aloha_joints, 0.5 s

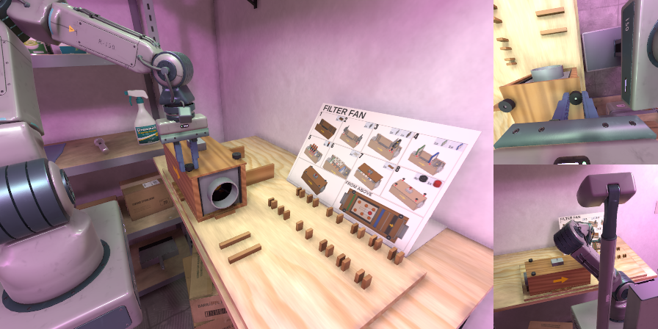R joints 84 -41 74 135 44 66 58, 352 69 175, 0 0 -100, -100 8 0, 23. Torso joints 591. Base. Camera 210 -458 416, 46 78 -42, 85 -53 -4
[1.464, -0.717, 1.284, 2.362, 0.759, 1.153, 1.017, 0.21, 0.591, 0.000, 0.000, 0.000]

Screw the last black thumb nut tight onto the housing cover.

[1.597, -1.018, 1.210, 2.363, 0.938, 1.408, 1.899, 0.00, 0.591, 0.000, 0.000, 0.000]
